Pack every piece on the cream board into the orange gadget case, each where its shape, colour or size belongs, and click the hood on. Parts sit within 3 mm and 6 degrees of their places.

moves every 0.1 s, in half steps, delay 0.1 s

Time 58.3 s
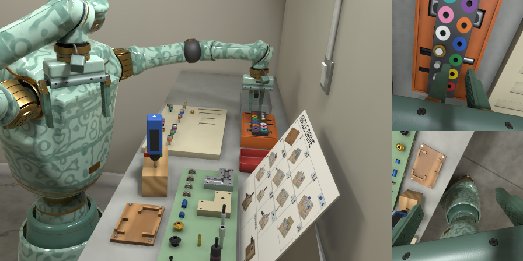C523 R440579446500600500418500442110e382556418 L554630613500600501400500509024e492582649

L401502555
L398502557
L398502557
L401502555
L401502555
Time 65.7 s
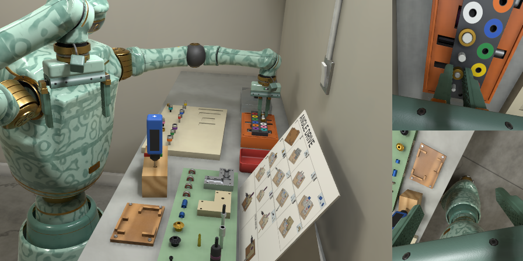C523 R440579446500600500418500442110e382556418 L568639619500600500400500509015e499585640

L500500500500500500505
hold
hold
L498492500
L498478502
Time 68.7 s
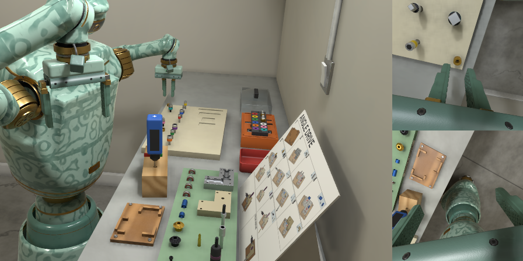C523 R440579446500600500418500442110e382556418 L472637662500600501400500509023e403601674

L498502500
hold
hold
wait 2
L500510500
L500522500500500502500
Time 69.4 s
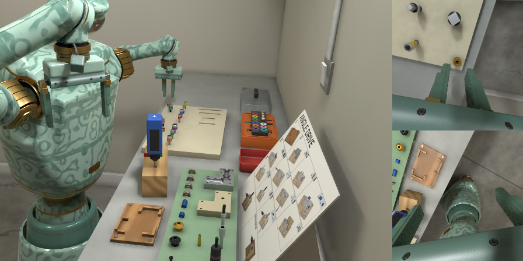C523 R440579446500600500418500442110e382556418 L472637662500600501400500509023e403601674

L500536500
Re502500500 L500542500e499540490
L500536500
L500522500
L500512500
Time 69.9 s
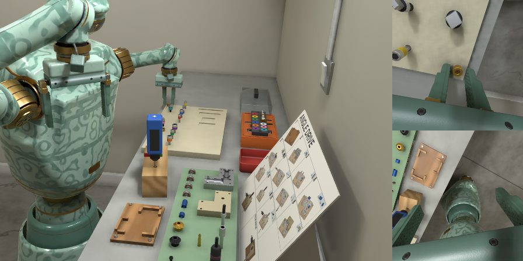C523 R440579446500600500418500442110e382556418 L472646662499600501400498509023e403608672

hold
L500502502
hold
L500500500500500500476
hold
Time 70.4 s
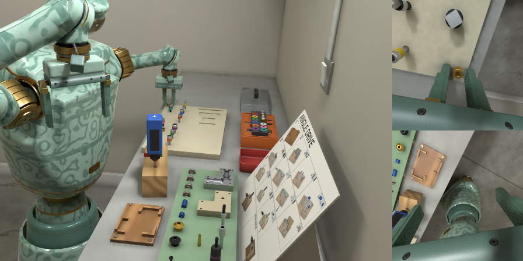C523 R440579446500600500418500442110e382556418 L472647662499600501400499509023e403609672

hold
hold
hold
hold
L498486500
L498468500
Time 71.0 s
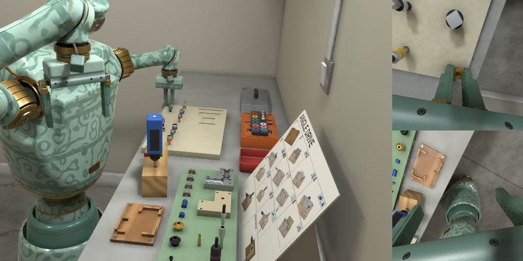C523 R440579446500600500418500442110e382556418 L472647662499600501400499509013e403609672

L498446500
L502430498e509442517
L517432493e528444519
L535446487e548452520
L562468478e574464523
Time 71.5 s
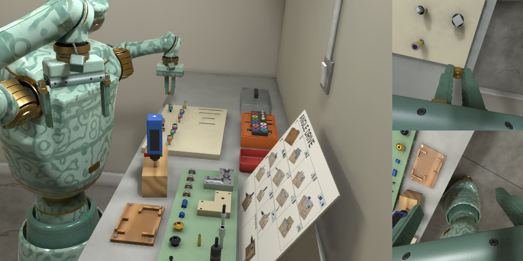C523 R440579446500600500418500442110e382556418 L475631661499600501400499509013e408595676

L581486469e595476521
L594496464e607482516
L602496461e614488508
L606496457e619490499
L606496459
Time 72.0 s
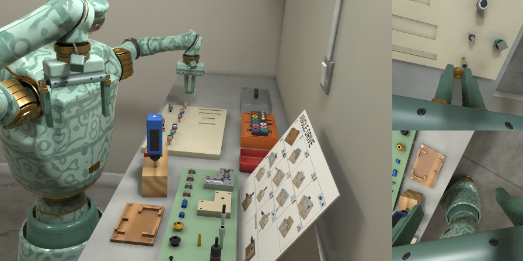C523 R440579446500600500418500442110e382556418 L499630652498600501400498509013e436590680

L606496459
L606496459
L606496459
L606496459
L606496459
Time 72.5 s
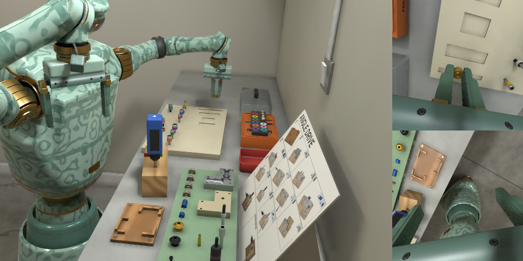C523 R440579446500600500418500442110e382556418 L527629641498600501400498509013e464586672

L606496459
L606496459500500496500
L606496459e587488428
L602496461e577486423
L596496465
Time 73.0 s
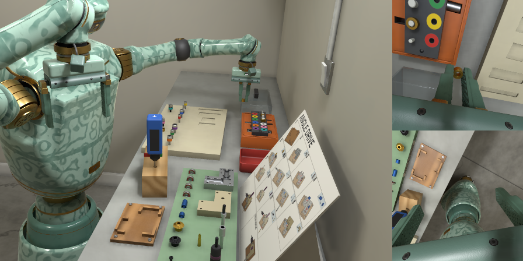C523 R440579446500600500418500442110e382556418 L555629631498600500400498509013e488583654

L579506471
L562516480
L537524489
L516524495
L506518501
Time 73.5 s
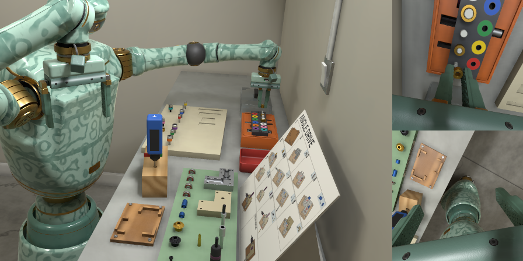C523 R440579446500600500418500442110e382556418 L568634626499600501400499509013e498584640

L502508502
hold
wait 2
L498502502
L498506500
L498508500
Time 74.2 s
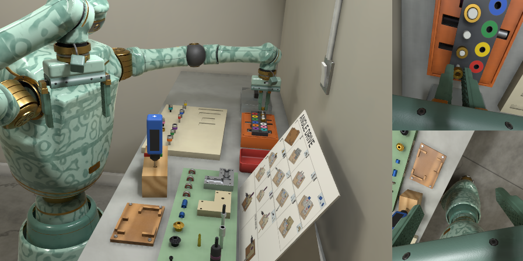C523 R440579446500600500418500442110e382556418 L568635626499600501400499509013e498585641

L498510500498500498500
L498512500
L500514502
L500512502
L498508500
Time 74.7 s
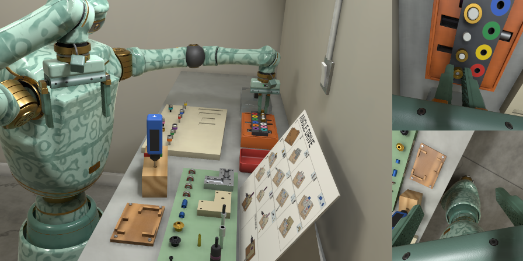C523 R440579446500600500418500442110e382556418 L568638626500600500400500509013e498587641

L498502500
hold
hold
L500500502500500500510
L500500502500500500505
hold
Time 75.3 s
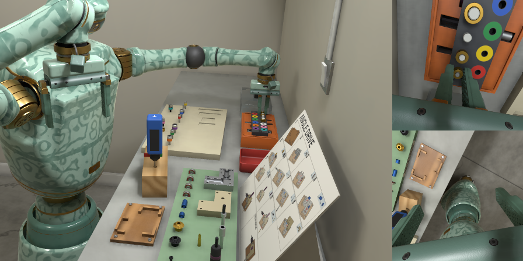C523 R440579446500600500418500442110e382556418 L568639626500600501400500509023e498587641

hold
L498490500
L498476500
L488464505
L471456511
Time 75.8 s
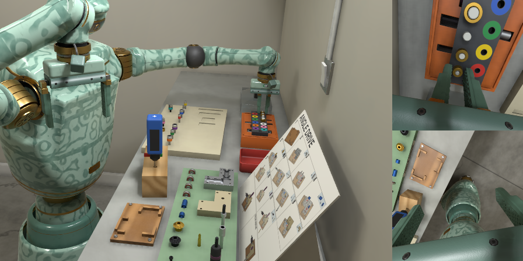C523 R440579446500600500418500442110e382556418 L568637626500600501400500509018e498586641

L448462521
L425480531
L406494538500500502503
L396500543
L390502544
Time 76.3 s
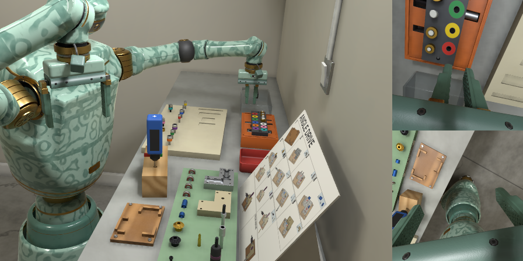C523 R440579446500600500418500442110e382556418 L551630633501600501400501509021e482585661

L388504544
L388502544500502504500
L388502544
L388502544e397512545
L390502544e394514535
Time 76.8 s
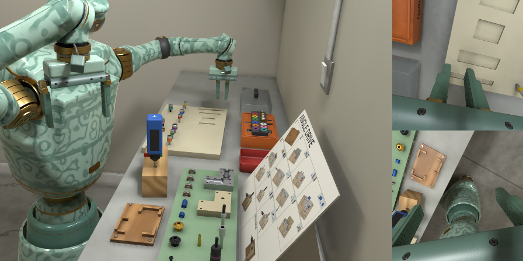C523 R440579446500600500418500442110e382556418 L525630642500600501401500510021e461586674

L390504544e389520528
L394502543
L404506537
L421516531500502504500
L446524521e440518499
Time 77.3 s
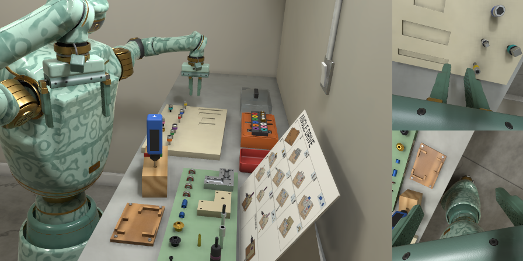C523 R440579446500600500418500442110e382556418 L496631654500600500401500510021e428591680

L471528511e468522497
L488524505
L496516502
hold
hold
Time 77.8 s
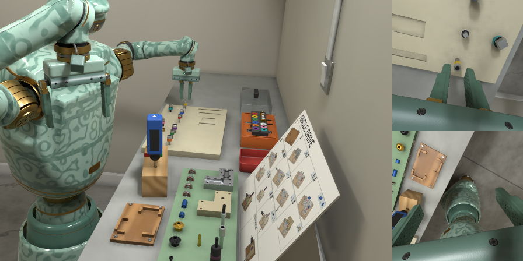C523 R440579446500600500418500442110e382556418 L490637656499600500401499511021e424594679

L500500500
hold
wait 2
L500510500502500498500
L500522500
L500526500
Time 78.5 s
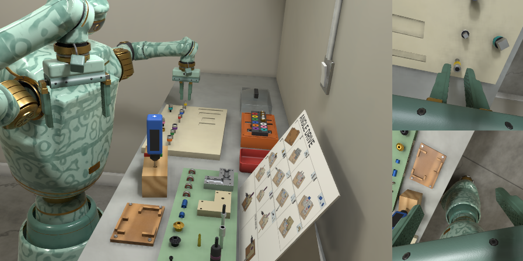C523 R440579446500600500418500442110e382556418 L490639656499600501401499511021e423595679

L500522502
L500516500
L500508500
hold
hold
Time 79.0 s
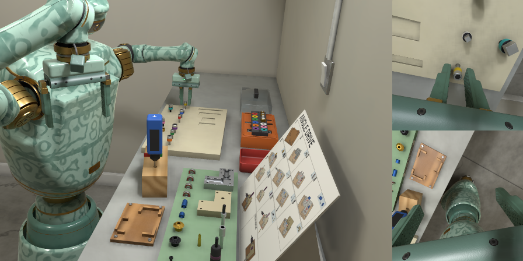C523 R440579446500600500418500442110e382556418 L490643656499600501401499511021e423596679

L500500500500500500478
hold
hold
hold
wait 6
L500492500
